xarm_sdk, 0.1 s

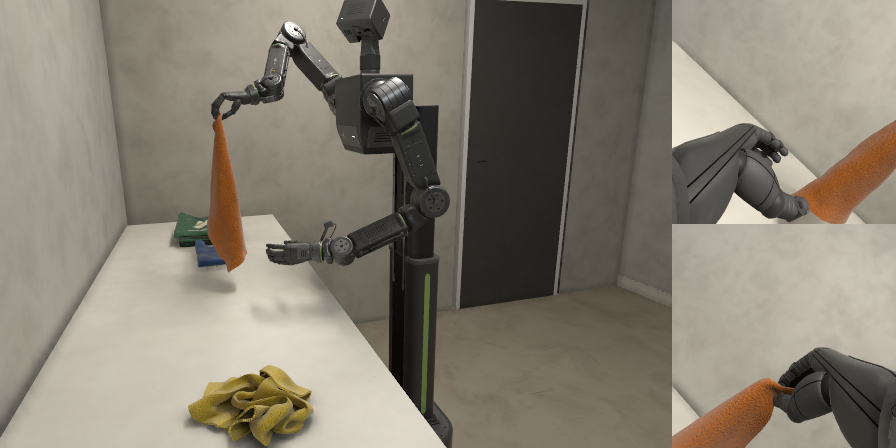R 516 -107 1349, 56 0 -83, 82 13 55, 1, tips 13 37 103, 17 50 105, 6 52 106, -11 44 102, -23 46 92. L 383 107 979, 48 -88 -4, -88 -48 0, 52, tips 12 -7 105, 18 -72 106, 3 -72 105, -10 -73 102, -23 -75 92. Base. Camera 588 1440 1372, -27 -93 -24, -96 28 -2
right.set_servo_cartesian([515.5, -106.6, 1349.5, 146.4, 4.2, 96.4])
right.set_gripper_position(15)
right.move_thumb(12.9, 37.1, 102.6)
right.move_index(17.3, 50.5, 105.1)
right.move_middle(5.7, 51.7, 106.2)
right.move_ring(-10.9, 44.1, 102.2)
right.move_little(-23.5, 45.6, 91.7)
left.set_servo_cartesian([383.4, 106.6, 979.5, 173.3, -87.8, -54.7])
left.set_gripper_position(552)
left.move_thumb(12.3, -7.0, 104.6)
left.move_index(17.9, -72.1, 105.6)
left.move_middle(3.3, -71.9, 105.1)
left.move_ring(-10.4, -72.6, 101.8)
left.move_little(-23.4, -74.6, 91.6)
base.move(0.0, 0.0, 0.0)

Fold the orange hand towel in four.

right.set_servo_cartesian([512.4, -107.6, 1352.5, 148.7, 6.2, 106.6])
right.set_gripper_position(0)
right.move_thumb(18.6, 69.4, 80.8)
right.move_index(16.7, 28.8, 94.6)
right.move_middle(4.5, 36.7, 99.0)
right.move_ring(-10.8, 43.8, 102.0)
right.move_little(-23.4, 45.5, 91.7)
left.set_servo_cartesian([383.6, 106.4, 979.5, 172.6, -87.8, -54.0])
left.set_gripper_position(555)
left.move_thumb(12.4, -7.5, 104.6)
left.move_index(17.9, -71.5, 105.6)
left.move_middle(3.3, -72.1, 105.1)
left.move_ring(-10.4, -72.8, 101.8)
left.move_little(-23.3, -74.6, 91.6)
base.move(0.1, 0.2, 0.0)
